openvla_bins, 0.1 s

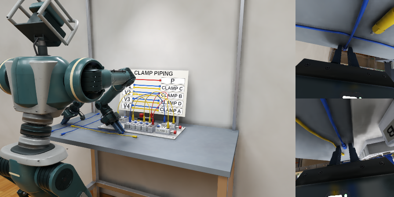R -158 197 1355, 61 77 -15, 44 -17 88, 23. L -575 163 1547, -62 67 41, -41 17 -90, 19. Base. Camera 462, -1 -98 -19

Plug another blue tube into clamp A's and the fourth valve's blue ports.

128 128 128 128 128 128 1 128 128 128 128 128 128 0 128 128 128
